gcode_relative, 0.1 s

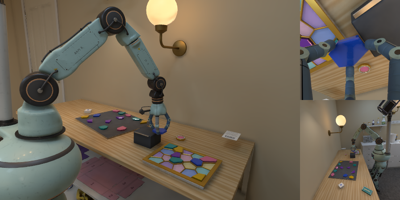R 476 -217 112, 9 -4 -100, 90 44 6, 59, tips 0 -37 146, 33 18 146, -33 19 146. Base. Camera -320 -722 493, 79 57 -23, 59 -81 2

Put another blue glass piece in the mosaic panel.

G91 G1 X-8.4 Y-20.7 Z-8.5 A0.1 B-0.4 C-2.0 S43.7
